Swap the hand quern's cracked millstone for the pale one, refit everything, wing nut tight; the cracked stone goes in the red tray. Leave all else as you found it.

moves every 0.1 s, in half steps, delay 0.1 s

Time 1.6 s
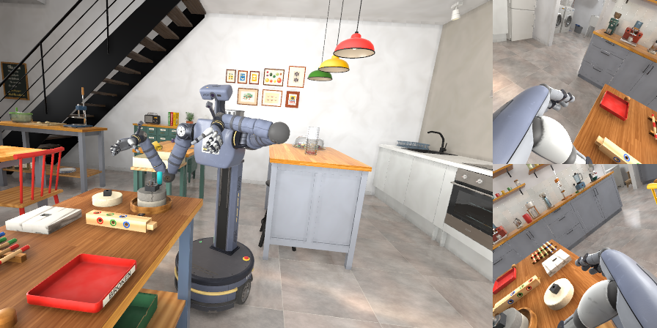C512 R344557581548541422417494445096t515488623i521606624m504606625r487607622l472604602e378608655 L454532509438559447435500576096t515512623i521394624m504394625r487393622l472396602e536515518

hold
R500496500 L500496500
R500486500e500486500 L500486500e500486500
R500470500e503470500 L500470500e500470500
R501458502e500458500 L500458500e500458500
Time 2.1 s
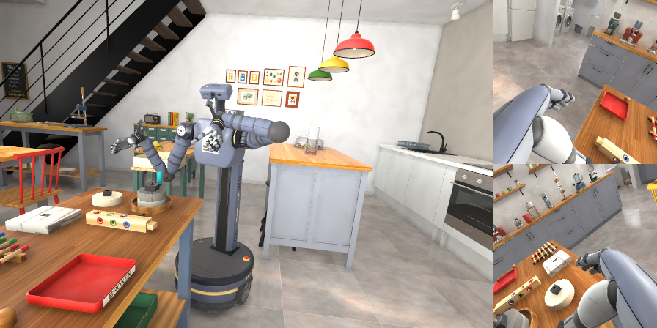C512 R344555580548541422417494445096t515488623i521606624m504606625r487607622l472604602e378607655 L454530509438559447435500576096t515512623i521394624m504394625r487393622l472396602e536514518

R501448502e492454499 L501448502e500454500
R500448500e492454499 L500448500e500454500
R500452500e494454499 L500452500e500454500
R500458500e500458500 L500458500e500456500
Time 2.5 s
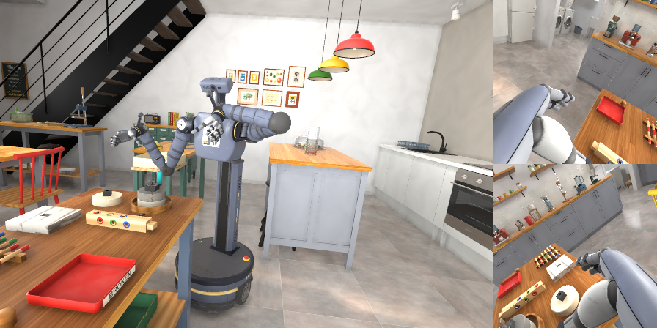C512 R344544581548541422417494445096t515488623i521606624m504606625r487607622l472604602e376597654 L454519509438559447435500576096t515512623i521394624m504394625r487393622l472396602e536504518

R500460500e501458502 L501460502e500458500
R500460500e503460500 L500460500e500460500
R500458500e500458500 L500458500e500460500
R500458500e500458500 L500458500e500458500
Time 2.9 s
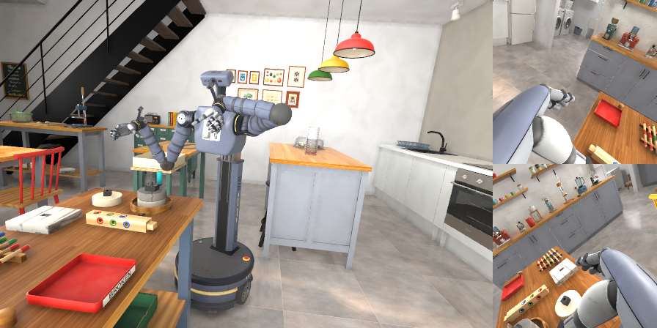C512 R344535581548541422417494445096t515488623i521606624m504606625r487607622l472604602e376588654 L454510509438559447435500576096t515512623i521394624m504394625r487393622l472396602e536495518

R500460500e503458500 L500460500e500458500
R500460500e503458500 L500460500e500458500
R500466500e508462501 L500466500e500462500
R500478500e514470502 L500478500e500472500
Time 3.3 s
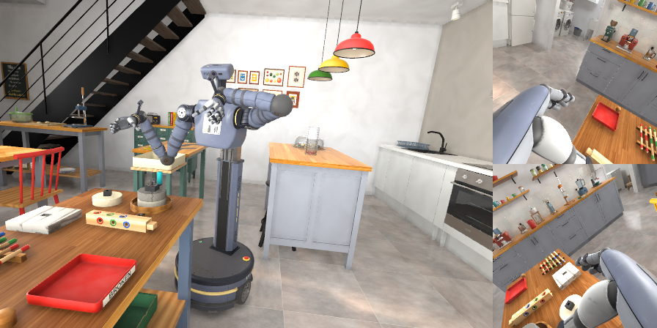C512 R344527581548541422417494445096t515488623i521606624m504606625r487607622l472604602e376579654 L454502509438559447435500576096t515512623i521394624m504394625r487393622l472396602e536486518

hold
hold
L500500500
hold
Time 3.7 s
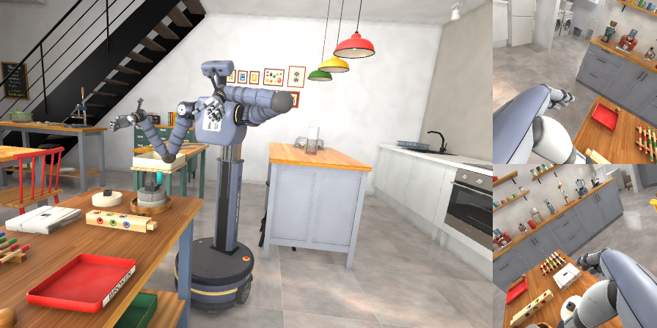C512 R344525581548541422417494445096t515488623i521606624m504606625r487607622l472604602e378575655 L454500509438559447435500576096t515512623i521394624m504394625r487393622l472396602e536482518

hold
hold
B500500504
B500500510
B500500518
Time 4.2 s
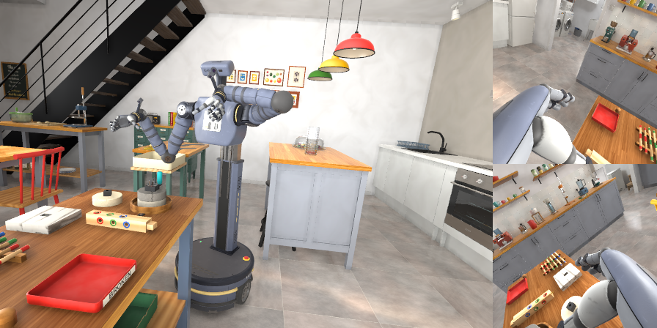C512 R344525580549541423417494445096t515488623i521606624m504606625r487607622l472604602e378575654 L455500509439559447435500576096t515512623i521394624m504394625r487393622l472396602e537482518

B500500524
L503500500 B500500530
R502498499 B500500536
B500500542
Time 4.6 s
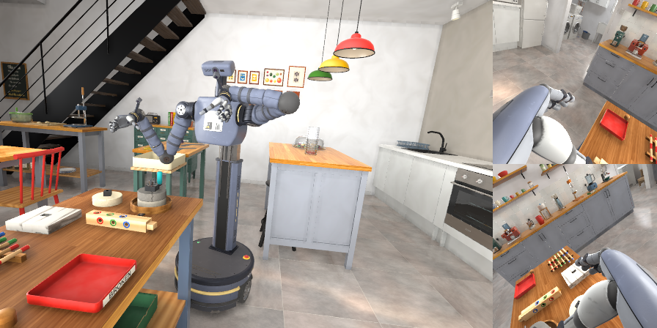C512 R349525571554541427421494439096t515488623i521606624m504606625r487607622l472604602e377575649 L465500509443559442429500570096t515512623i521394624m504394625r487393622l472396602e544482523

L503498500 B500500547
R502500499 B500500552
B500500557
B500500562
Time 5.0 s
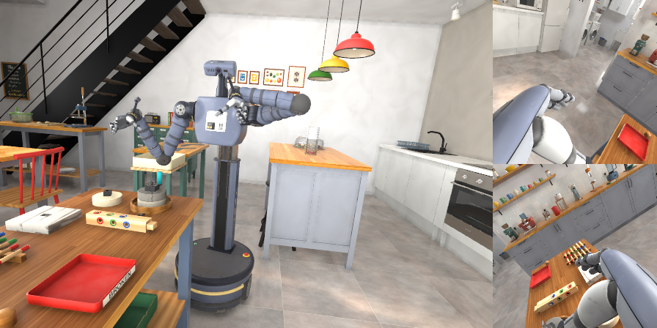C512 R360525554564541435431494428096t515488623i521606624m504606625r487607622l472604602e376575636 L484500510452559435420500559096t515512623i521394624m504394625r487393622l472396602e559482535

B500500567
B500500571
B500500574
L503500500 B500500577
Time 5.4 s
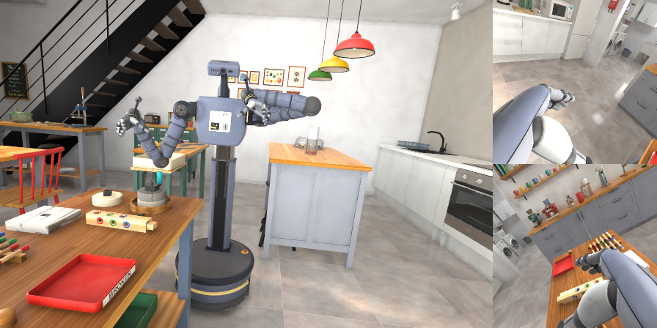C512 R379525534576541450447494415096t515488623i521606624m504606625r487607622l472604602e378575618 L509500516466559426409500542096t515512623i521394624m504394625r487393622l472396602e577482555

B500500580
B500500582
B500500584
B500500586
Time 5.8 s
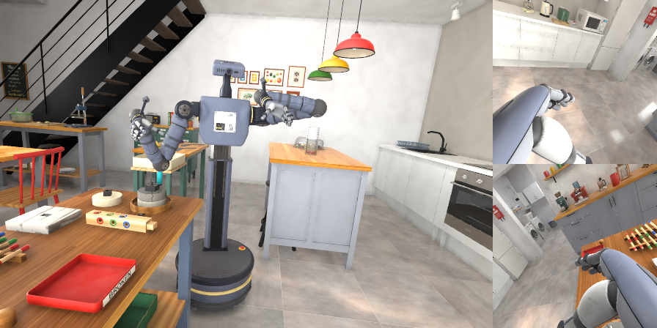C512 R405525516586541469469494405096t515488623i521606624m504606625r487607622l472604602e385575598 L536500529484559420402500519096t515512623i521394624m504394625r487393622l472396602e593482584

R501500502 B500500587
B500500587
B500500586
R500498500 B500500586
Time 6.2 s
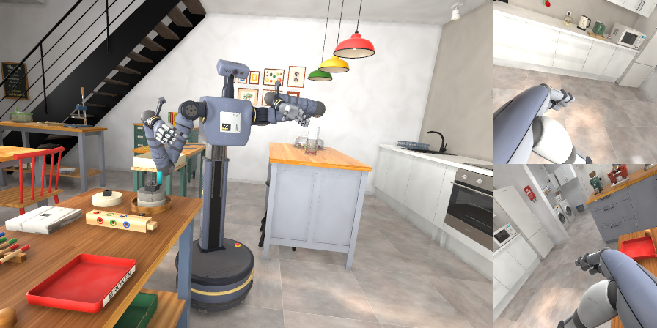C512 R438525504591541492494494400096t515488623i521606624m504606625r487607622l472604602e397575578 L561500551505559419400500493096t515512623i521394624m504394625r487393622l472396602e603482618

B500500585
B500500583
B500500581
B500500579
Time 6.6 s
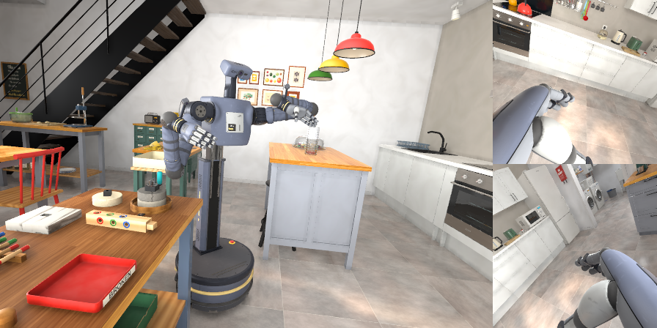C512 R472525501590541515519494402096t515488623i521606624m504606625r487607622l472604602e414575562 L580500577525559423405500469096t515512623i521394624m504394625r487393622l472396602e603482652

B500500576
B500500572
B500500567
L499500498 B500500563
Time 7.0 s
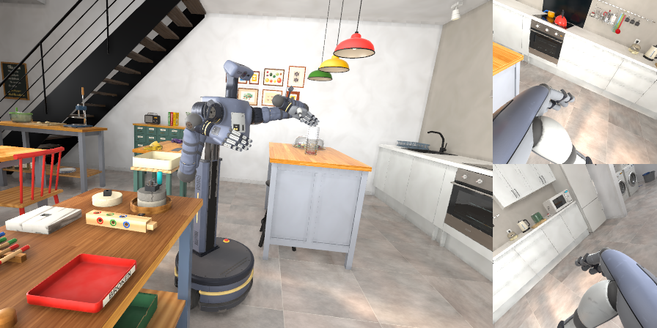C512 R502525506584541535540494409096t515488623i521606624m504606625r487607622l472604602e432575552 L590500603542559430414500449096t515512623i521394624m504394625r487393622l472396602e596482683

B500500559
R497500500 B500500554
B500500549
B500500543
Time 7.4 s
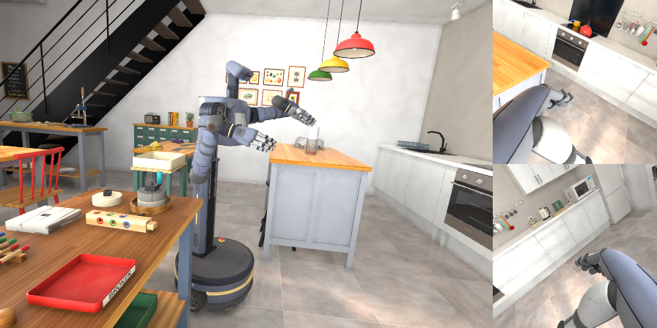C512 R523525514577541549555494417096t515488623i521606624m504606625r487607622l472604602e447575547 L594500625553559439424500435096t515512623i521394624m504394625r487393622l472396602e585482705

B500500538
R499500498 L499500498 B500500531
B500500525
B500500519
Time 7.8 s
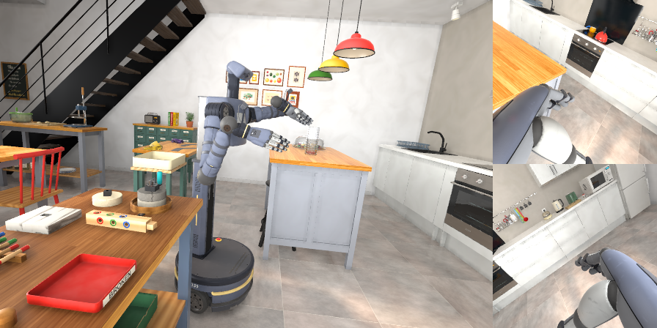C512 R536525520572541557564494423096t515488623i521606624m504606625r487607622l472604602e458575546 L594500638559559445432500427096t515512623i521394624m504394625r487393622l472396602e577482718

B500500513
R499500498 L500500497
B501500500
B505500494
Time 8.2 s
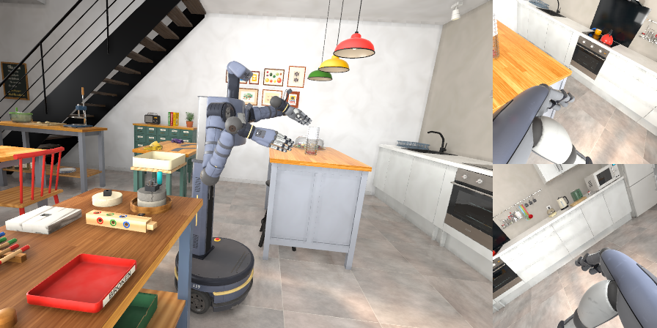C512 R540525522570541559566494425096t515488623i521606624m504606625r487607622l472604602e461575545 L594500642561559447434500425096t515512623i521394624m504394625r487393622l472396602e573482722

B510500489
B515500484
B519500480
R502502499 B524499475
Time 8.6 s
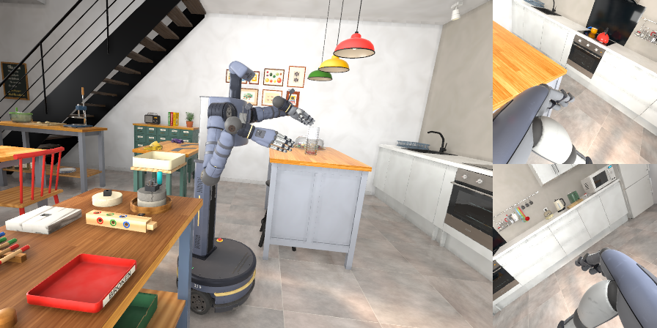C512 R540525518572541556564494423096t515488623i521606624m504606625r487607622l472604602e462575544 L598500636559558445432500427096t515512623i521394624m504394625r487393622l472396602e579482718

R499500498 L500500497 B529499470
B533499466
B537499463
B541498458
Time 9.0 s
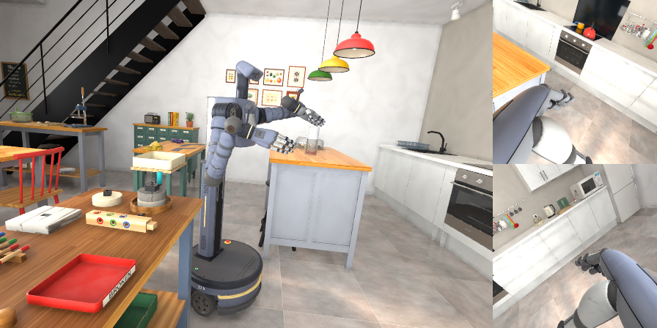C512 R540525507577541549556494418096t515488623i521606624m504606625r487607622l472604602e465575540 L610500619554558439425500434096t515512623i521394624m504394625r487393622l472396602e597482703

B545498453
R499502498 B549498450
B552497447
L500500497 B556497443
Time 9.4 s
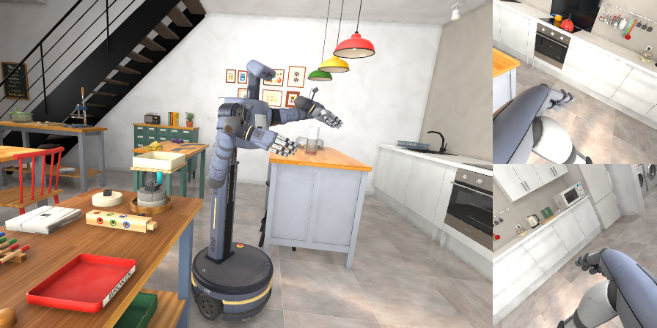C512 R540525490583541538544494410096t515488623i521606624m504606625r487607622l472604602e470575534 L624500591545558432417500445096t515512623i521394624m504394625r487393622l472396602e622482677

B559497440
B562496438
L500500497 B564496433
B567496433
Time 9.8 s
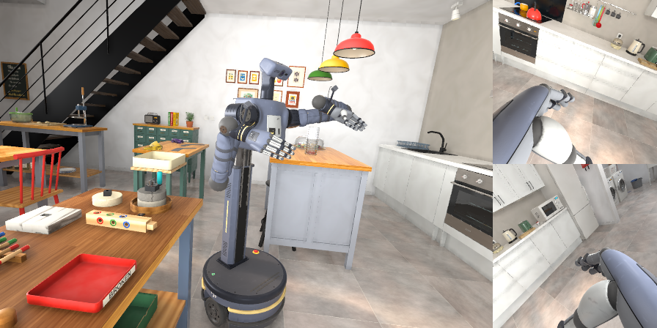C512 R535525469589541522527494404096t515488623i521606624m504606625r487607622l472604602e474575525 L636500552531558425408500462096t515512623i521394624m504394625r487393622l472396602e650482638

B569495431
R499500498 B571495427
B572495426
B574495426
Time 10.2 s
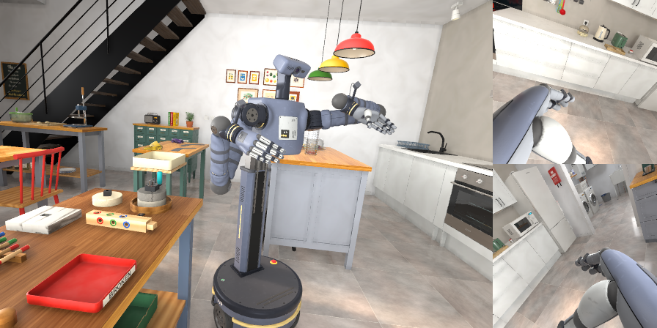C512 R525525445591541503506494400096t515488623i521606624m504606625r487607622l472604602e477575513 L642500504515559420402500482096t515512623i521394624m504394625r487393622l472396602e673482586

B575494424
B575494423
B576494423
B576494424
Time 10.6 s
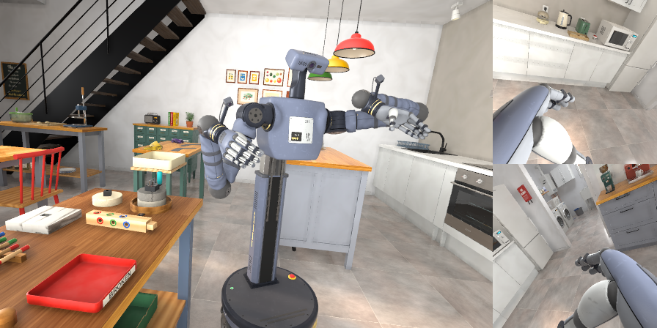C512 R508525423589541481482494402096t515488623i521606624m504606625r487607622l472604602e477575500 L636500453496559419400500505096t515512623i521394624m504394625r487393622l472396602e685482526

B576494424
B575494424
B575494425
B574494426
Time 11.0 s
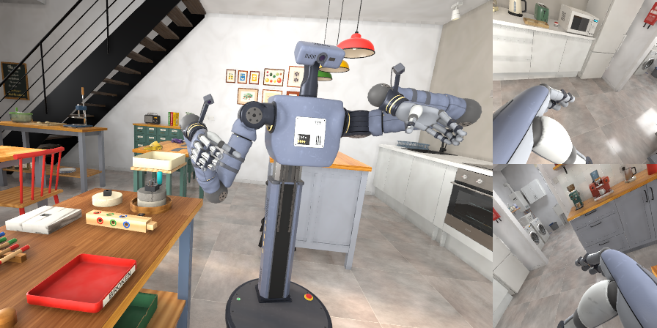C512 R486525404583541461460494409096t515488623i521606624m504606625r487607622l472604602e475575487 L618500404477559422404500528096t515512623i521394624m504394625r487393622l472396602e683482464

B573494427
B571494429
B569495432
B566495435
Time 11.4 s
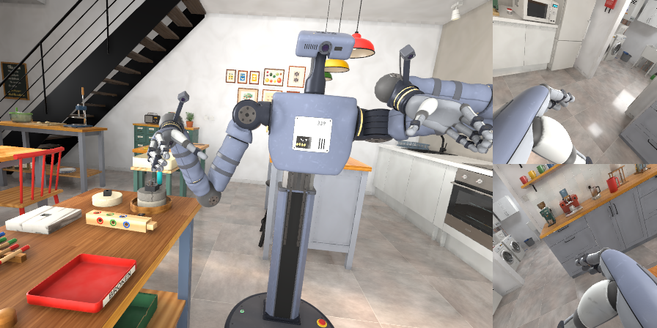C512 R462525392572541444440494420096t515488623i521606624m504606625r487607622l472604602e469575475 L590500363460559430413500549096t515512623i521394624m504394625r487393622l472396602e667482406

B564495437
B562496440
B559496445
B555497447
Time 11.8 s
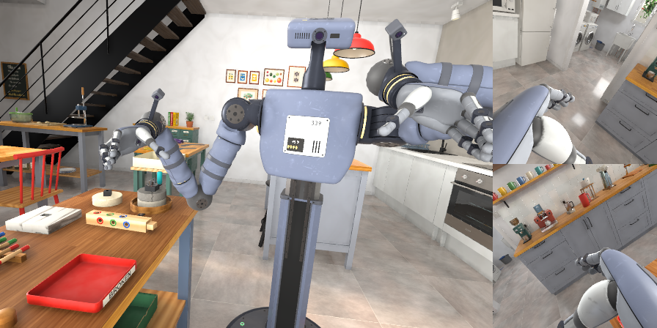C512 R439525386559541431426494433096t515488623i521606624m504606625r487607622l472604602e462575466 L559500332447559439424500565096t515512623i521394624m504394625r487393622l472396602e642482358

B552497451
B549497455
B545498458
R500500500 B541498463
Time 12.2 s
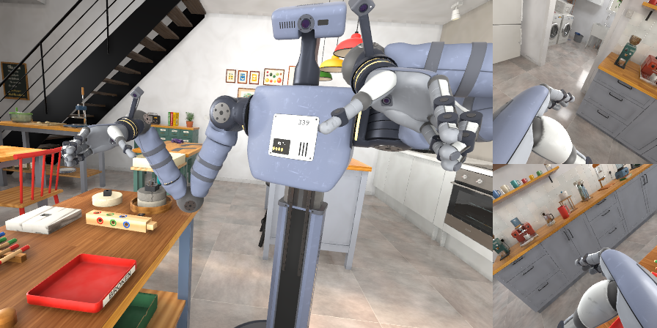C512 R420525385547541422416494446096t515488623i521606624m504606625r487607622l472604602e455575460 L529500312438559448436500577096t515512623i521394624m504394625r487393622l472396602e614482324

B537499467
B533499471
L504498502 B528499476
B524499479
